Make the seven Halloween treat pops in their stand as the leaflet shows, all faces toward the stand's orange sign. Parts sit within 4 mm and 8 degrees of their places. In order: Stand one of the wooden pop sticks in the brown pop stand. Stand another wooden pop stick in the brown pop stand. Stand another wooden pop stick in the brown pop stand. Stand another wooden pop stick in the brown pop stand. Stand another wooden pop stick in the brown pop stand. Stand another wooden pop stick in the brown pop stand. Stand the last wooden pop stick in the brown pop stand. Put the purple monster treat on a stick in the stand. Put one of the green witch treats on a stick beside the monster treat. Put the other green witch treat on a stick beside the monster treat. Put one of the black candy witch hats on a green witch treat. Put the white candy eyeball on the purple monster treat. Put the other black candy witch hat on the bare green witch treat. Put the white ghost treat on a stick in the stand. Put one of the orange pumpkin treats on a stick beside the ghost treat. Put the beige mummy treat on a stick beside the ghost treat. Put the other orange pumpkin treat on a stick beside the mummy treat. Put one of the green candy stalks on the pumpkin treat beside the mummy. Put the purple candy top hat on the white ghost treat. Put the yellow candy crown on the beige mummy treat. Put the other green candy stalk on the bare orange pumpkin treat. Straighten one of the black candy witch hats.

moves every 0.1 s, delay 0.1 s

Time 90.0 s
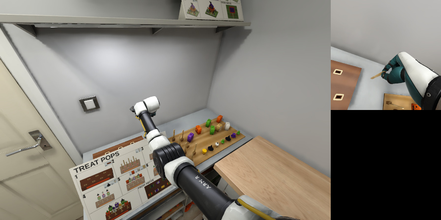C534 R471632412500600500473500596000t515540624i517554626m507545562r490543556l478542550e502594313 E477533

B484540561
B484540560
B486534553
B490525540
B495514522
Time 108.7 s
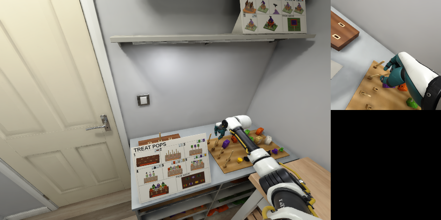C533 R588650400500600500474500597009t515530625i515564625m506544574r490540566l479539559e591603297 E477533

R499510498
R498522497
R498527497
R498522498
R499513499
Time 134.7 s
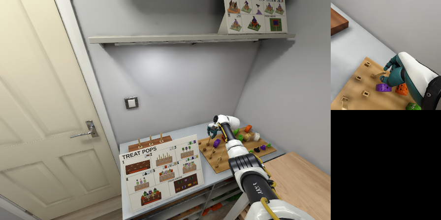C533 R581661412500600500466500594008t515530625i515563626m506543574r490541566l479539559e571603312 E477533

hold
Rt500507500i500494500
hold
Rt500507500i501494500
Rt500506500i501494500
Rt500506500i501494500
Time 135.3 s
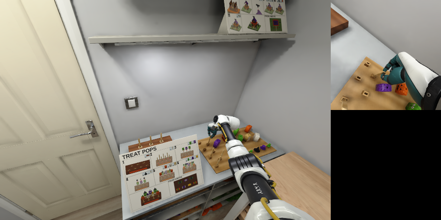C533 R581661412500600500466500594000t515537625i516558626m506543574r490541566l479539559e571603312 E477533

Rt500503499
Rt501507497i501494497m500500499r500500499l500500499
Rt501511496i501490496m500500497r500500497l500500497
Rl501500497
Rm500500497r500500497
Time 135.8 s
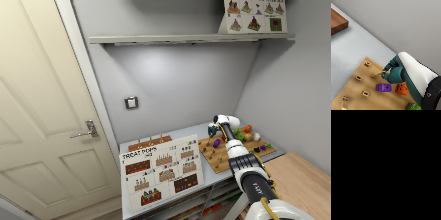C533 R581661412500600500466500594000t515541624i516554626m506543572r490540564l479539557e571603312 E477533

Rm500500497r500500497l501501498
Rm500500497l500500498
Rm500500497r500500497l500500498
Rm500500497l500500498
Rm500500497r500501497l500501498
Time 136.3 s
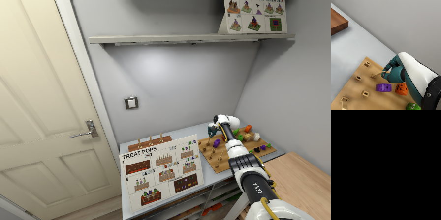C533 R581661412500600500466500594000t515541624i516554626m506543568r490540560l479539554e571603312 E477533

hold
Rm500500497r499501498l500501498
hold
hold
R499483498m500501499r500501499l500501499
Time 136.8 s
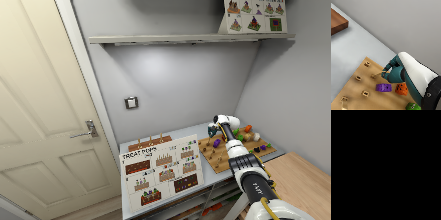C533 R581661412500600500466500594000t515541624i516554626m506544564r490541557l478541551e571603312 E477533

R497469498
R487460497500499500500
R472462495
R452473494500497500500
R437488493500496500500
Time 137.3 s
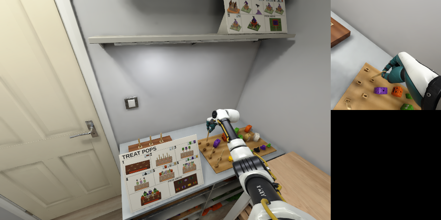C533 R574647411500600500465500594000t515541624i516554626m506545563r490542556l478542551e574604310 E477533

R429496494500496500500
R428497494499496500500
R428497494499496501500
R429497494500496501500
R429497494500496500500
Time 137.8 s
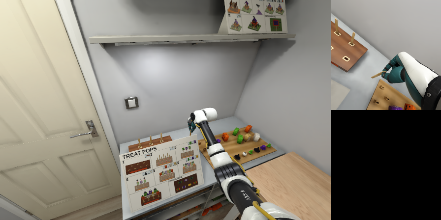C533 R541645408500600500459500591000t515541624i516554626m506545563r490542556l478542551e559613309 E477533

R428497493500495500500
R428497493500495500500
R429497493500496500500
R429497494500496500500
R429497494500496500500
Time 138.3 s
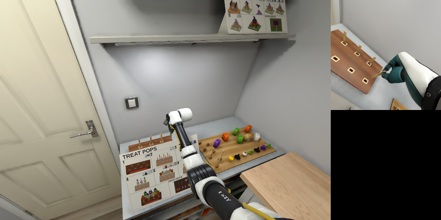C533 R506645405500600500452500588000t515541624i516554626m506545563r490542556l478542551e534616309 E477533

R429497494501496500500
R429497493501496500500
R433497493501496500500
R440497494500496500500
R452497495500497500500
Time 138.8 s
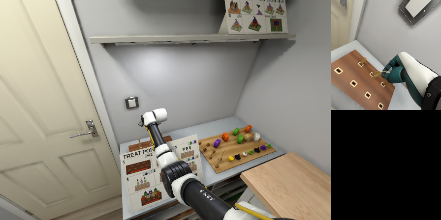C533 R472644402500600500446500584000t515541624i516554626m506545563r490542556l478542551e511610308 E477533

R465497496
R481498497
hold
Rt502508497r500501500
hold
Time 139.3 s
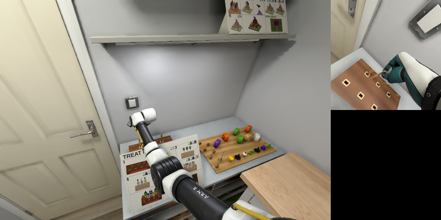C533 R460644401500600500445500583000t515541624i516554626m506545563r490542556l478542551e502603308 E477533

hold
hold
hold
R500499499
hold
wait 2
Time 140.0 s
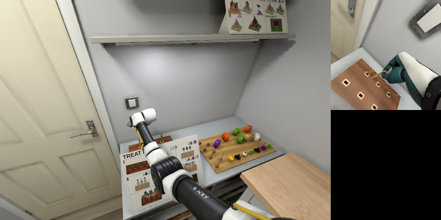C533 R460644402500600500445500583000t515541624i516554626m506545563r490543556l478542551e502603308 E477533

R499498499 B500500499
B498504490
B495511473
B491518456
B489523445
B489524442
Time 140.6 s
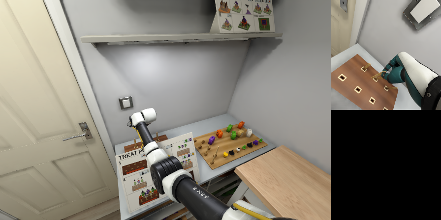C533 R460644401500600500445500583000t515541624i516554626m506545563r490543556l478542551e501603306 E477533

B490522447
B492517459
B496509477
hold
hold
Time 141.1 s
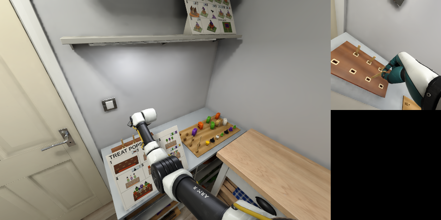C533 R461644403500600500445500583000t515541624i516554626m506545563r490543556l478542551e503603310 E477533

hold
hold
hold
hold
hold
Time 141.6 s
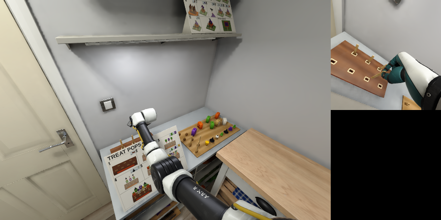C533 R460644401500600500445500583000t515541624i516554626m506545563r490543556l478542551e502603308 E477533

hold
hold
hold
hold
hold
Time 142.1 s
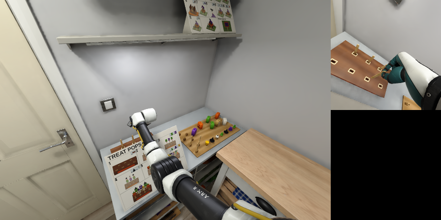C533 R460644402500600500445500583000t515541624i516554626m506545563r490543556l478542551e502603308 E477533

hold
hold
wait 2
R499506494501503501500
R498513491501506501500
R497517490
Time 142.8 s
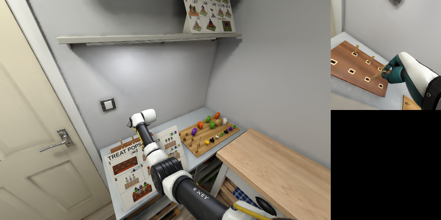C533 R460646401499600500447499585000t515541624i516554626m506545563r490543556l478542551e502604307 E477533

R498513494501503500500
R499508497
R499503498500501500500
hold
hold
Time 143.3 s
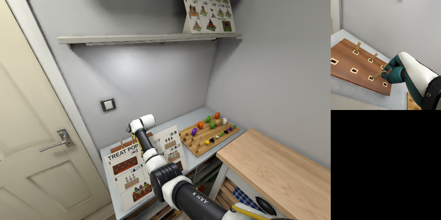C533 R460651399499600501450499587000t515541624i516554626m506545563r490543556l478542551e502607304 E477533

R500498499i502490496
R500499499
R500501499
R500504499
R500505499
R500505498
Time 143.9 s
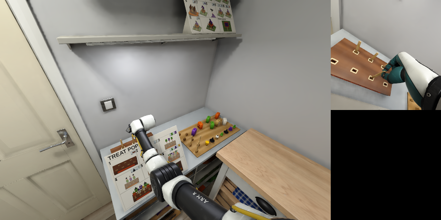C533 R460652399499600501450499587000t515541624i517554625m506545563r490543556l478542551e502607304 E477533

R500504498
R500504498
R500504498
R500505498
R500505498
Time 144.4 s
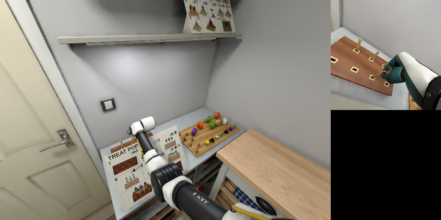C533 R460656399499600501450499587000t515541624i517554625m506545563r490543556l478542551e502608304 E477533

R500504498
R500504498
R500505498
R500505498
R500503498
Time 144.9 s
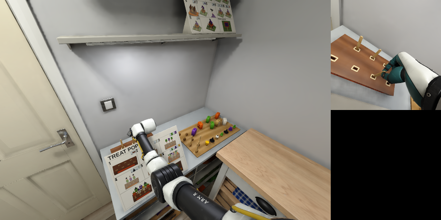C533 R460658399499600501450499587000t515541624i517554625m506545563r490543556l478542551e502608304 E477533

hold
hold
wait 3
Rt501504499i501495499
Rt500501500i500499500
Rt500498500i500502500
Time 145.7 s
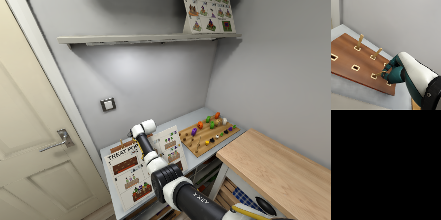C533 R460660399499600501450499587000t515540624i517554626m506545563r490543556l478542551e502609304 E477533

Rt500496500i499504500
Rt500491499i499509499m500500502r500499502l500499501
Rt500491500m500497504r500498504l501498505
Rt500494500i499505500m500499507r500499503l500499504
Rt500498500m500500504r500499506l501498504
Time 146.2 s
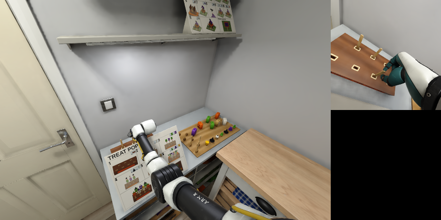C533 R460660399499600501450499587007t515531624i516563625m506543566r490541559l479540554e502608304 E477533

R499492499m500500503l500499504
R499481499m500500502r500499505l501499504
R504468501m500500502r500500502
R513460505m500500502r500500502
R528464513m500500502
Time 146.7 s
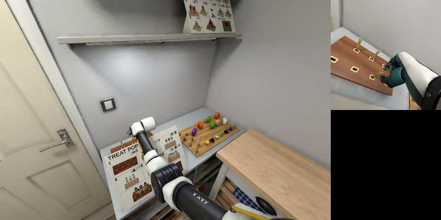C533 R460654399499600501450499587008t515530624i515564626m507543571r490540565l479539559e502608304 E477533

R542479522500499500500m500500502
R553493528m500500502
R557499530499499500500m500501502
R557502527499499500500
R558501525500499499500
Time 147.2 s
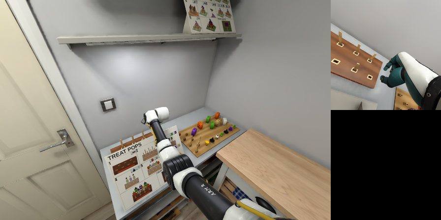C533 R481645410499600500449499586008t515530624i515564626m507543573r490540566l479539559e514605313 E477533

R559502519500499499500
R561501514500499500500
R563502508500499500500
R564501503
R564501496500499500500
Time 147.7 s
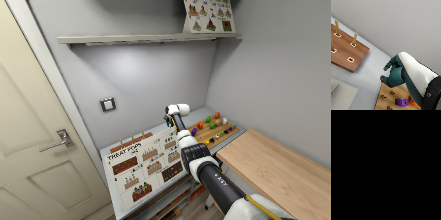C533 R510647420500600500448500585008t515530624i515564626m507544574r490540566l479539559e530600321 E477533

R563501490
R562502485500499500500
R561502482
R559501482500498500500
R553501484
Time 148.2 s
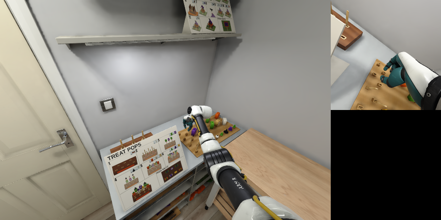C533 R541649417500600500447500585008t515530624i515564626m507544574r490540566l479539559e552605318 E477533

R544500486
R534500489
R522499492
hold
hold
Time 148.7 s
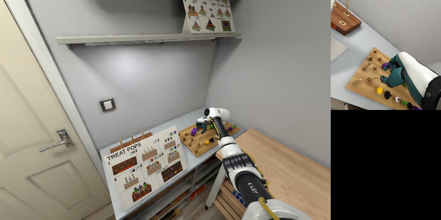C533 R562650411499600500445500584008t515530624i515564626m507544574r490540566l479539559e567605313 E477533

hold
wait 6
R499497498
hold
hold
hold
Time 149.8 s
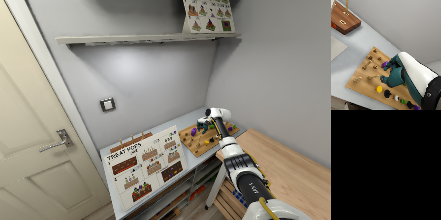C533 R562650411499600500445500584008t515530624i515564626m507544574r490540566l479539559e568605313 E477533

R500510497501499499500
R500522496
R499527496
R499521498
R499511498
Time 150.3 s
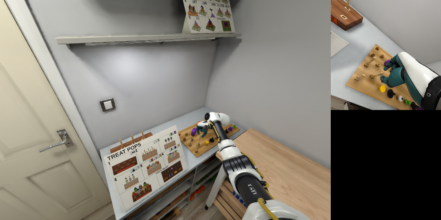C533 R562658410500600500444500583008t515530624i515564626m507544574r490540566l479539559e566606312 E477533

hold
hold
hold
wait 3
Rt500504500i500494500
hold
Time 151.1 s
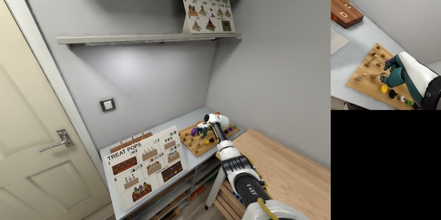C533 R562660410500600500445500583007t515531624i515562626m507544574r490540566l479539559e565606312 E477533

Rt500504500i501494500
Rt500504500i501494500
Rt500504500i501494500
Rt500504500i501494499
Rt500504500
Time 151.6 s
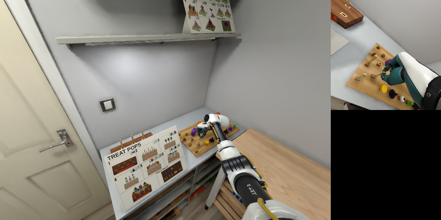C533 R562660410500600500445500583000t515537624i516554626m507544574r490540566l479539559e565606312 E477533

Rt500501499i500497499
Rt501505498i501493498m500500499r500500499l500501499
Rt501508497i502490497m500500497r500500497l500500497
hold
Rt500509497m500500497r500500497l501500497
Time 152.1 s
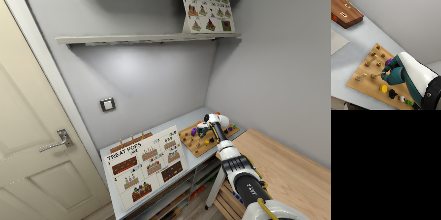C533 R562660410500600500445500583000t515537624i517551626m507544572r490540564l479539557e565606312 E477533

Rm500500497r500500497
Rm500500497l501501498
Rt501509497m500500497r500500497l500500498
R500496498
R500485498m500500497r500500497l500500498
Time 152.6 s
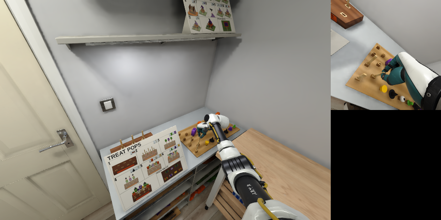C533 R562660410500600500445500583000t516538624i518551626m507544568r491540560l479539554e565606312 E477533

R498470499
R492455501m500500497r499501498l500501499
R483449505
R464461514
R447480521i500492497m500501499r500501499l500501499
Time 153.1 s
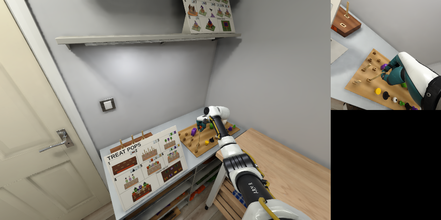C533 R558644413500600501445499583000t515538624i518551626m507544564r490541557l479540552e566605313 E477533

R435494525499500500500
R432498525
R431500520t502508498r500501499l500501500
R432500513
R431500504
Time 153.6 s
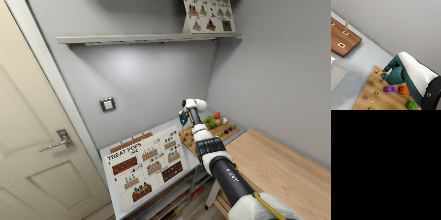C533 R527642423500600499445501583000t515538624i517551626m507545563r490542556l478542551e542595324 E477533

R430500496
R430501487
R432500482
R437501478
R444501477
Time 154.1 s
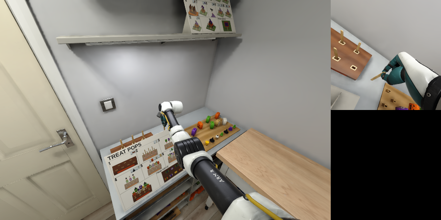C533 R491643419500600500445500583000t515538624i517551626m507545563r490543556l478542551e518595321 E477533

R456500480
R468499485
R482499492
hold
hold
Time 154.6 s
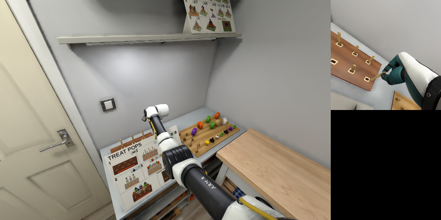C533 R477644413500600500445500583000t515538624i517551626m507545563r490543556l478542551e511598317 E477533

R500498498
hold
hold
hold
R496503497500505500500
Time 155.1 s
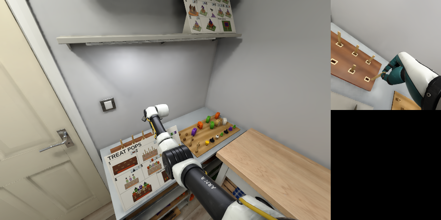C533 R477644413500600500445500583000t515538624i517551626m507545563r490543556l478542551e511598317 E477533

R493509496500510500500
R492515495500510500500
R495516497500507500500
R498511497
R499504498
